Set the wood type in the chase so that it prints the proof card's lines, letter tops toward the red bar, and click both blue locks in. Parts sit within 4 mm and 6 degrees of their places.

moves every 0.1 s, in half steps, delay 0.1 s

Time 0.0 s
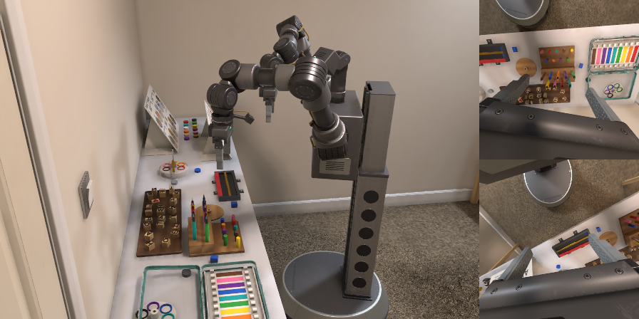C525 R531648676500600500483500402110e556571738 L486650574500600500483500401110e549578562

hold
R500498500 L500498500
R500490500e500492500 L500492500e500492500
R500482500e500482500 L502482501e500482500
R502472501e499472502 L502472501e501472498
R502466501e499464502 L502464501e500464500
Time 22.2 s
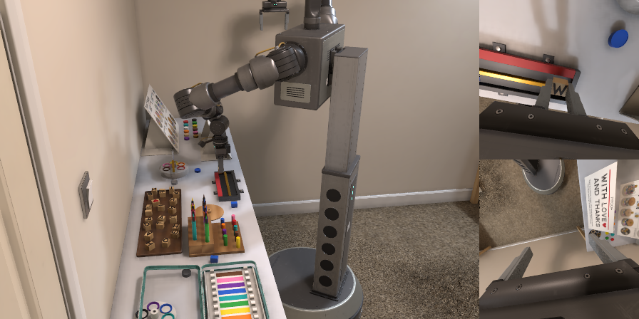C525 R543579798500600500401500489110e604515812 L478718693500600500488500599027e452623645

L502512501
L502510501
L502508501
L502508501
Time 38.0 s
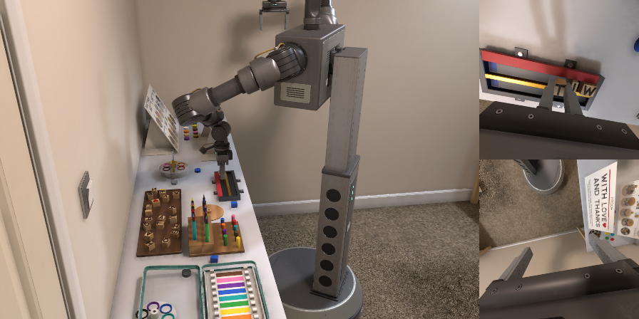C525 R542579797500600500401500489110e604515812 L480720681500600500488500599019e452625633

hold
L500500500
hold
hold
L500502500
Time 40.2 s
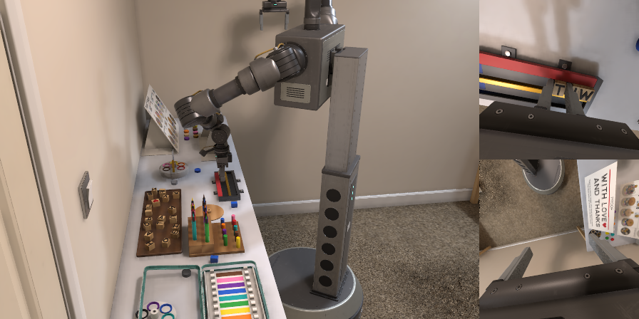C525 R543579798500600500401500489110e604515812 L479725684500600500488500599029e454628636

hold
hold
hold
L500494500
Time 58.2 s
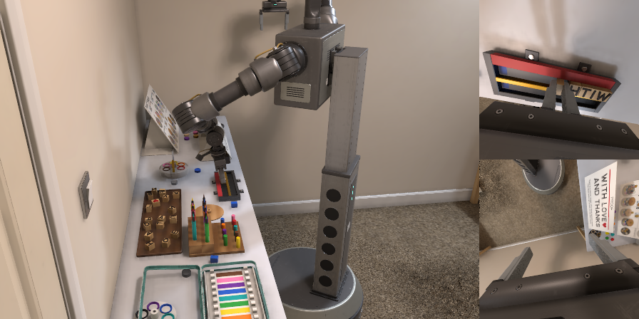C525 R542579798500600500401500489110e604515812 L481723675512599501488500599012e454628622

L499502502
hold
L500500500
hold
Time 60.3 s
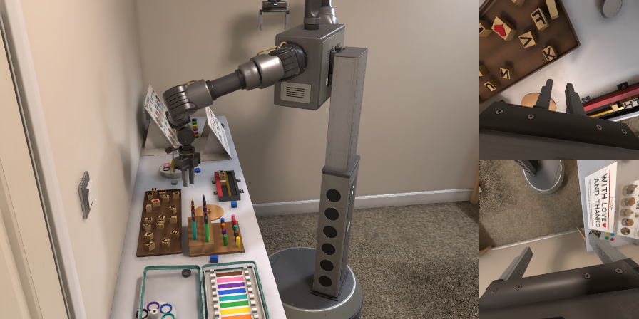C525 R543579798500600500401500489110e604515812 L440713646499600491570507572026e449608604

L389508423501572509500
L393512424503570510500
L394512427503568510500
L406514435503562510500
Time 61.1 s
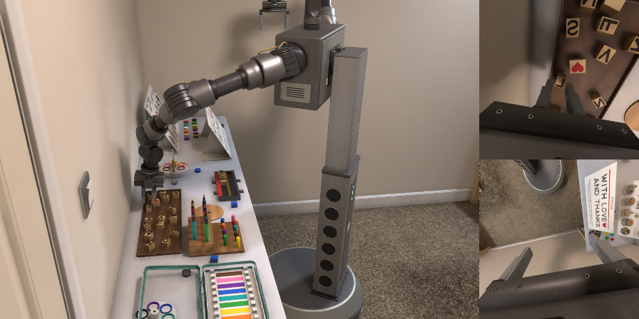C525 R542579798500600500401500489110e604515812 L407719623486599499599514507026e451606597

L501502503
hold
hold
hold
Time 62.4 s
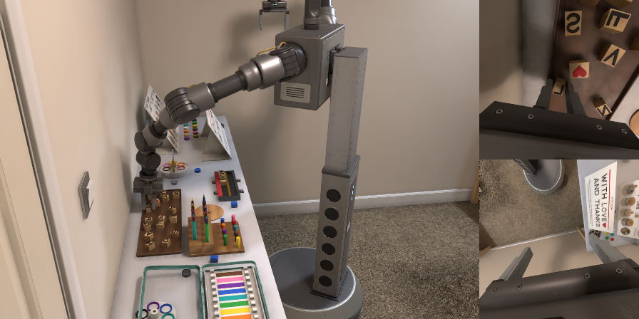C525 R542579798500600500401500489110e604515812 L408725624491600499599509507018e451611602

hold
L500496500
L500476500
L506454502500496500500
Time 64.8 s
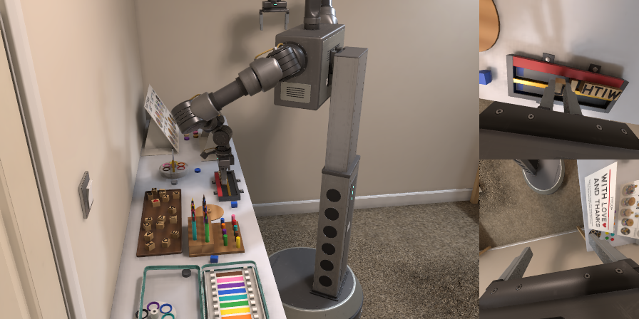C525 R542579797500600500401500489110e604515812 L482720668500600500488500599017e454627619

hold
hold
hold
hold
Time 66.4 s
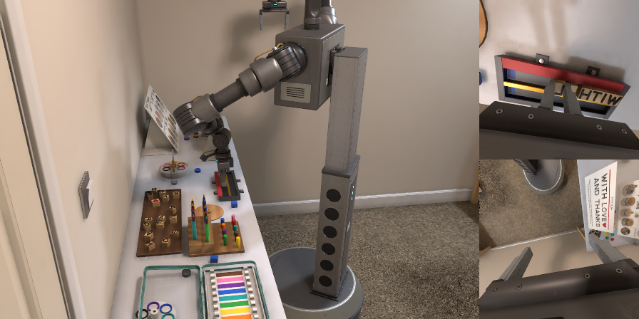C525 R543579798500600500401500489110e604515812 L481724671500600500488500599017e455629621

hold
hold
L500500500500500500510
L500500500500500500505
hold
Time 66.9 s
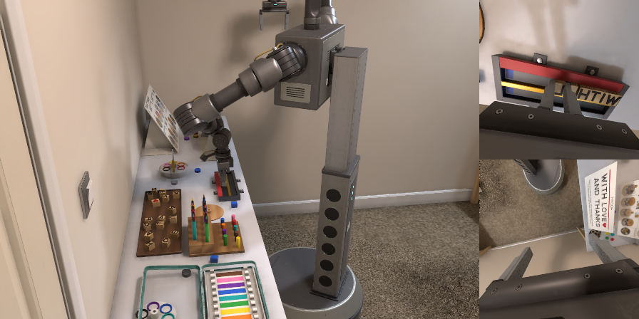C525 R543579798500600500401500489110e604515812 L481724671500600500488500599026e455630622

hold
L500498500
L501490498
L499478497
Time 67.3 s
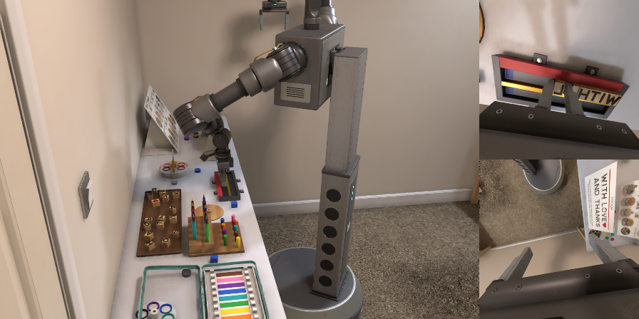C525 R542579798500600500401500489110e604515812 L481723671500600500488500599022e455629622

L494462492500498500500e485472495
L486452480500494500500e482462479
L466456448500482500500e489456437
L443468416500470500507e501454396
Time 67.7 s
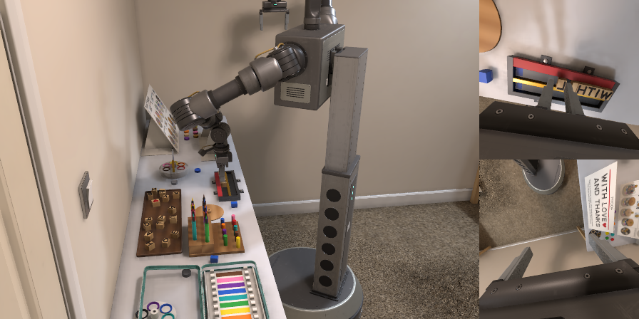C525 R543579798500600500401500489110e604515812 L478715666500600500482500598022e452622616

L430474397500464500500e512450377
L428474392500464500500e522450378
L428472392500464500500e529446383
L429472396500462500500
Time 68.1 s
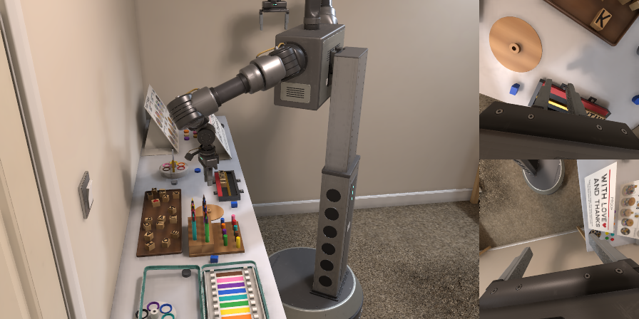C525 R542579797500600500401500489110e604515812 L463709644500600500457500590029e456612591

L429472394500462500500
L428474392500462500500
L428478392500464500500
L429486388500462500500
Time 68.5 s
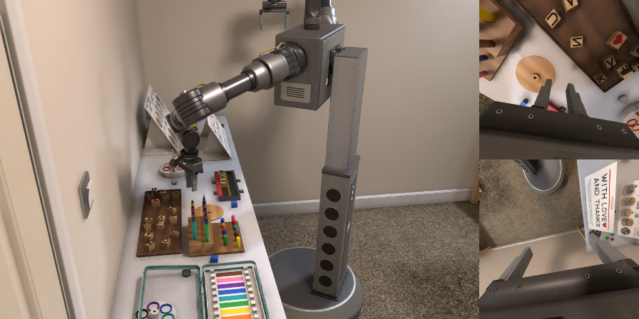C525 R543579798500600500401500489110e604515812 L448704622500600500434500575029e464603573

L434500386500462500500
L441512386500462500500
L451524387499464502500e521492476
L463532387497466501500
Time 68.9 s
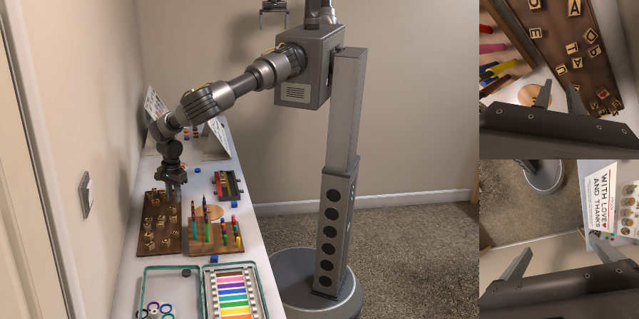C525 R543579798500600500401500489110e604515812 L435706598501600501416500555029e470600565

L479532391499468502500
L493532394499470502500
L504530399499474502500
L509530408500476500500
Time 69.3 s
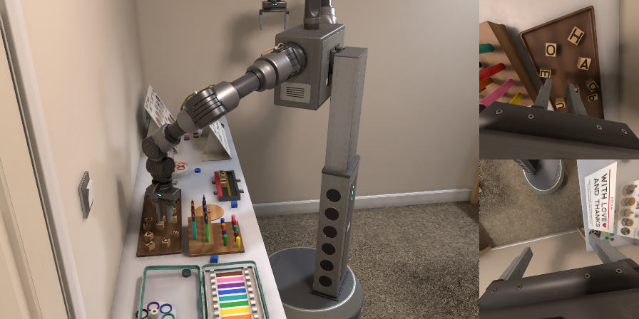C525 R542579797500600500401500489110e604515812 L432713576500600500407500536029e474601561

L509532431500482500500
L506532460500490500500
L502522484
L500508494
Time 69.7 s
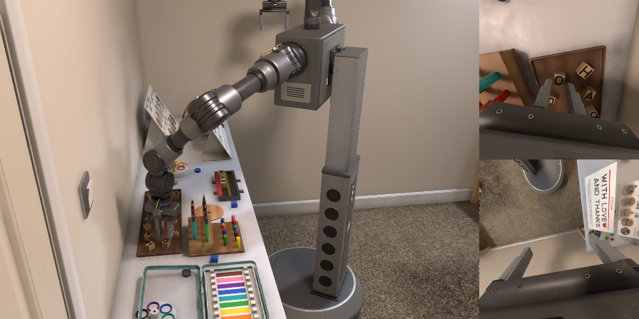C525 R542579797500600500401500489110e604515812 L433719566500600501404500527029e475604561

hold
hold
hold
hold
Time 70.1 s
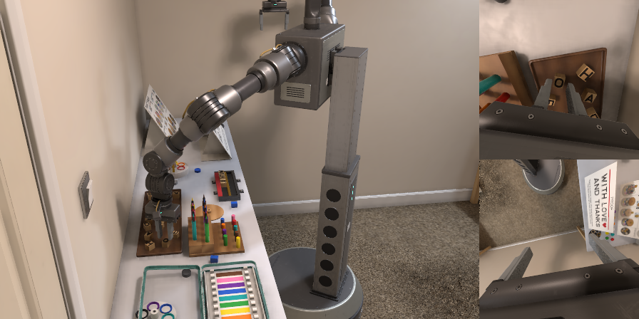C525 R543579798500600500401500489110e604515812 L434719565500600500404500527029e475604561

L500502500500498500500
L500512500
L501524503
L501528503
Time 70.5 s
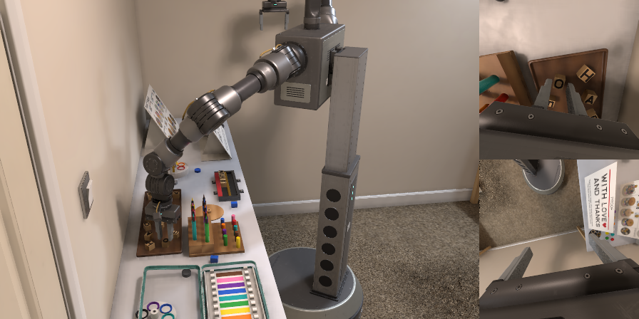C525 R543579798500600500401500489110e604515812 L433722566500600501404500526029e475605562

L502526501
L501516498
L500508500500500500471
hold
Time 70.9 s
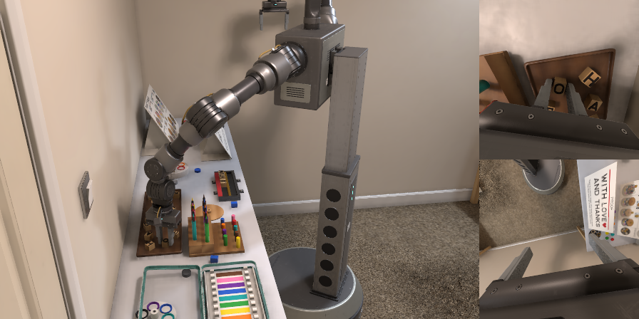C525 R542579798500600500401500489110e604515812 L434725566500600500404500526029e474608564

L502500501
hold
L500496500
L500474500
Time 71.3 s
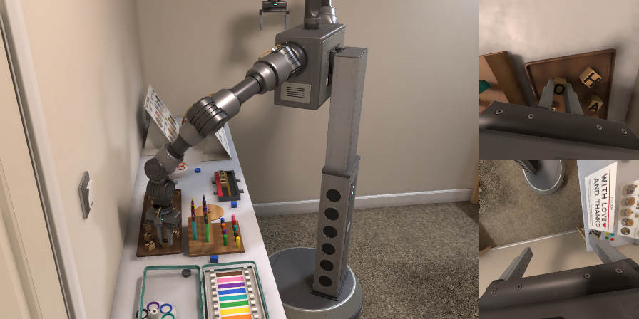C525 R543579798500600500401500489110e604515812 L434725566500600500404500526020e474608564

L498450506
L493446538499508502500
L486454576500520500500
L479470607498528499500e470494525
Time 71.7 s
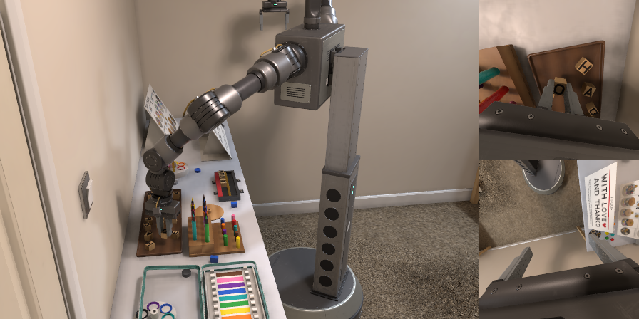C525 R543579797500600500401500489110e603515812 L432715573499600500405499533020e475602561

L477484624500530500500e458502540
L490494630501534498500
L509498624501536498500
L530498619500538500500
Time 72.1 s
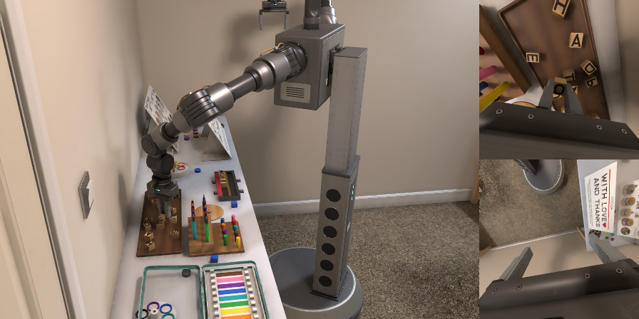C525 R542579798500600500401500489110e604515812 L431713599500600500416500554020e467603570

L545498607500538500500
L556500600500536500500
L564502595500534500500
L567502587501532498500e479514535
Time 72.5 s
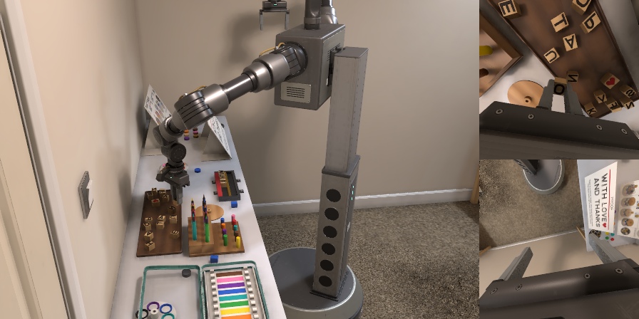C525 R543579798500600500401500489110e603515812 L442713621499600500433500574020e463607576

L569502582501532498500e477514541
L570502578500532500500e478520545
L575504575500532500500e478524550
L575504575501532498500
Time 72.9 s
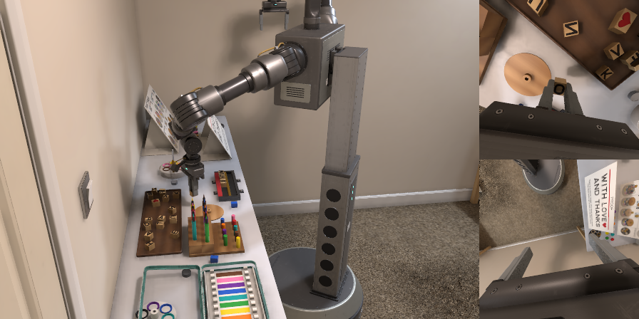C525 R543579798500600500401500489110e603515812 L456714637500600500452500588020e458611586

L574504577501532498500
L573504575500530500500
L573504575500530500500
L571504574500532500500
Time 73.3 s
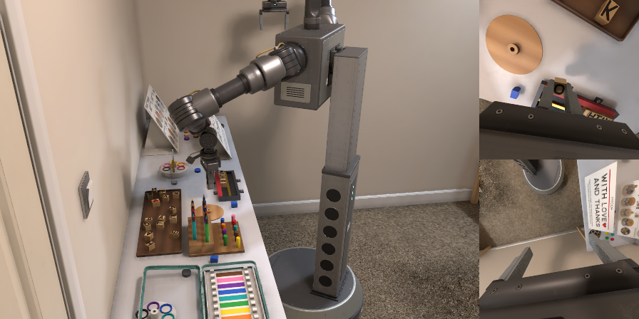C525 R542579798500600500401500489110e603515812 L472715653500600500473500596020e454618601

L567506568500530500500
L547522546500520500500e496530566
L524534523
L508528507501502498500
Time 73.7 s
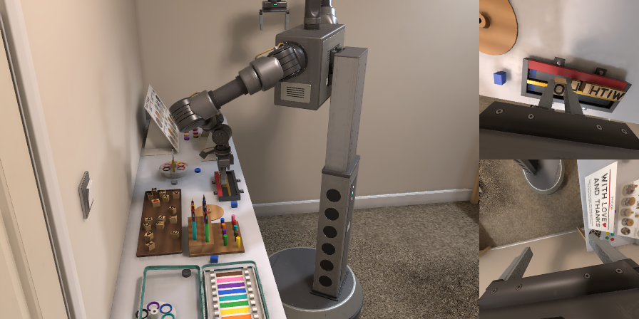C525 R543579798500600500401500489110e604515812 L482719663500600500488500599020e453625615

hold
L499502497
hold
hold
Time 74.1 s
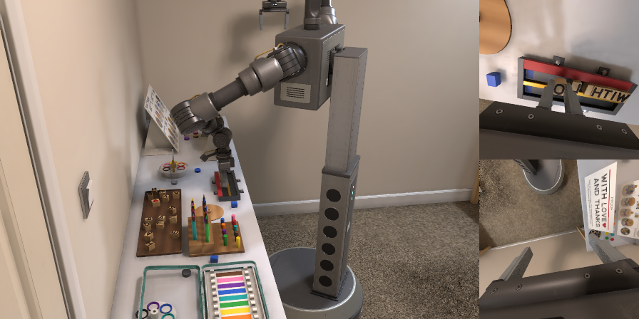C525 R542579797500600500401500489110e604515812 L482720663501600500488500599020e454626614

hold
hold
hold
L500500500
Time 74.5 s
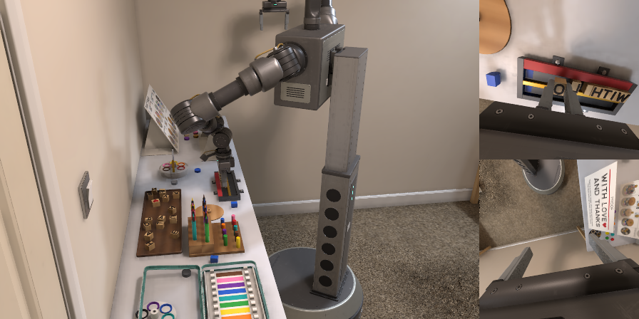C525 R542579798500600500401500489110e604515812 L482720663501600500488500599020e454626614

L501502503
L501506503
L501510503
L500512500
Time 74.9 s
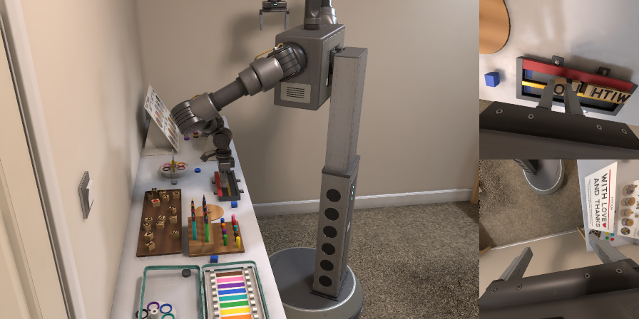C525 R543579798500600500401500489110e604515812 L482721663501600500488500599020e454626615

L500512500
L500510500
L500506506
L499504510
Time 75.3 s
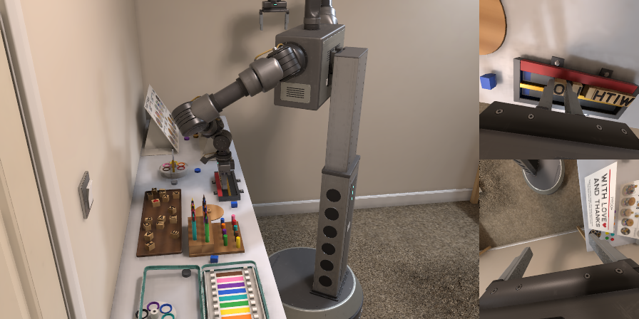C525 R542579797500600500401500489110e604515812 L482724664501600500488500599020e455628615

L500504513
L500504511
L499504510
L500502506500500500500
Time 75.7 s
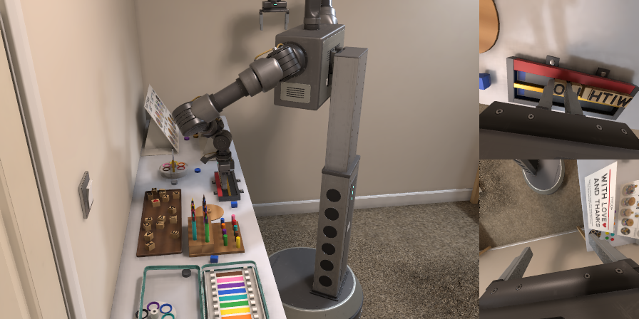C525 R542579798500600500401500489110e604515812 L482724666500600500488500599020e455628617

hold
hold
L500500500500500500510
L500500500500500500505
hold
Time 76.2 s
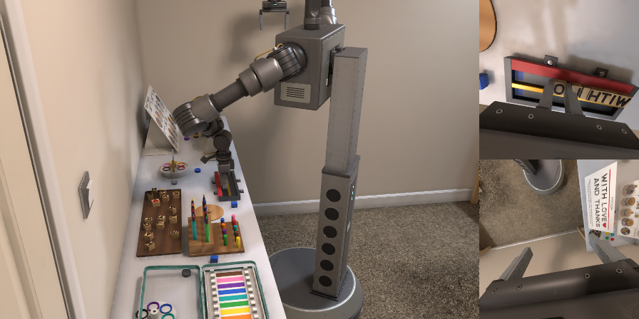C525 R542579798500600500401500489110e604515812 L482724666500600500488500599021e455628618

hold
hold
hold
hold
L500492500
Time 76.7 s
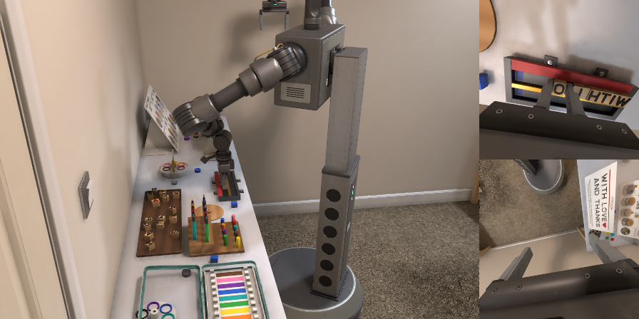C525 R543579798500600500401500489110e604515812 L482724666500600500488500599025e455628618

L501480498
L494464494500496500500
L482454490500490500500
L451460472500468500500
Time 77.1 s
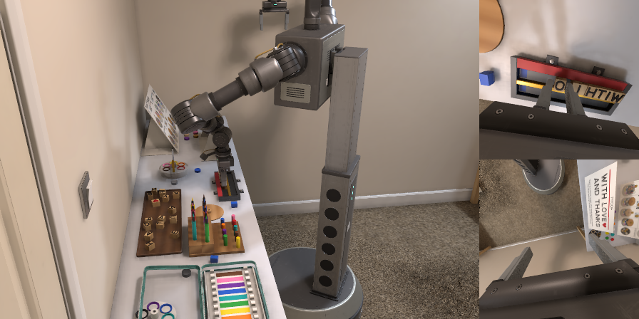C525 R543579798500600500401500489110e604515812 L480718665500600500485500599025e453624616

L415476451500446500505
L392486434500430500500
L385492430500426500500
L387498430500428500500e510466436
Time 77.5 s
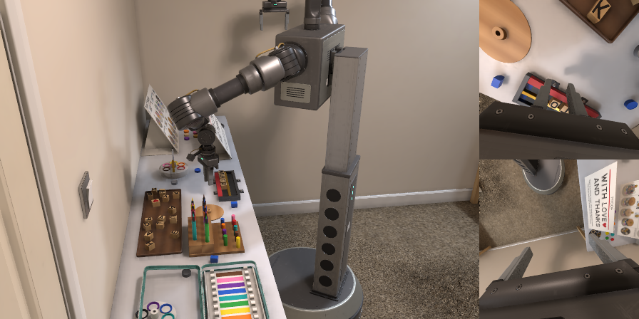C525 R542579797500600500401500489110e604515812 L460714654500600500443500582030e453616600

L386502432500428500500e509470450
L389506435500428500500
L398512441499434502500
L423520454499450502500
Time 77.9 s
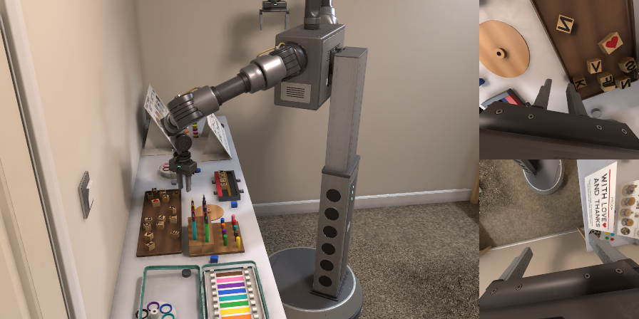C525 R543579798500600500401500489110e604515812 L437715640500600500410501543030e455613593

L453524471499470502500
L479518486500486500500
L493508495
hold
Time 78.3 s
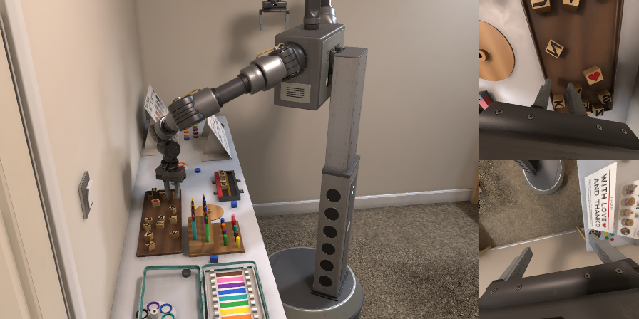C525 R542579797500600500401500489110e604515812 L431719636501600500404501530030e455614593

L501500503
hold
hold
L491498507500492500500
L481496517500484500500
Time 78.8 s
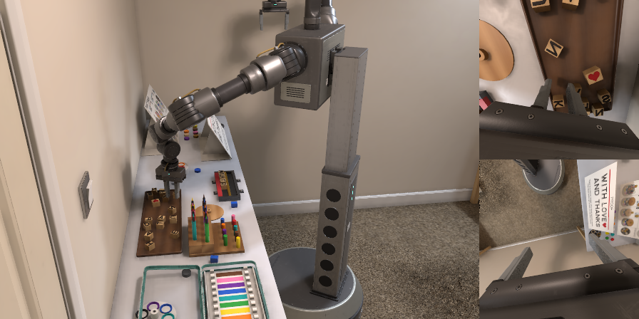C525 R542579797500600500401500489110e604515812 L431719636500600500404500529030e455614594

L470492525500478500500
L466492530500476500500
L470498525499478502500
L479508518499486502500
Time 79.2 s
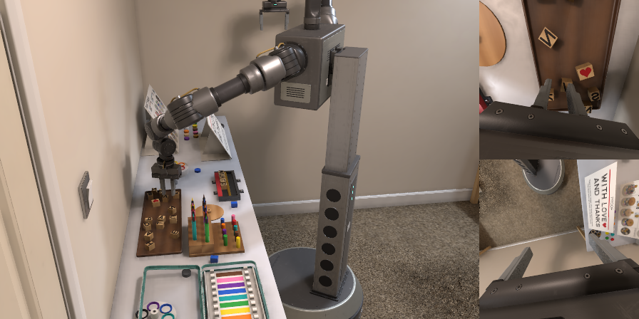C525 R543579798500600500401500489110e604515812 L424718642500600500401500514030e453615600

L488508509500494500500
L497504501
hold
L500500500
